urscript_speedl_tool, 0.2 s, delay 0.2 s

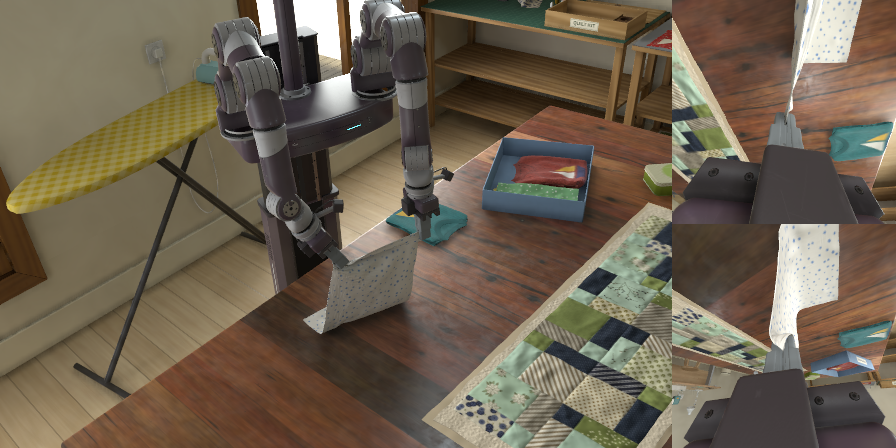R -72 976 1276, 50 86 14, -40 8 91, 4. L 137 980 1372, 6 100 2, -40 0 91, 2. Base. Camera 1214, -5 56 83, 100 9 0

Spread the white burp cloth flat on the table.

speedl(in_tool([0.000, 0.000, 0.000, 0.00, 0.00, 0.00]), a=5) # right
rq_move(255) # right
speedl(in_tool([0.002, -0.002, 0.000, 0.00, 0.00, 0.00]), a=5) # left
rq_move(246) # left
set_base([0.000, 0.000, 0.00])
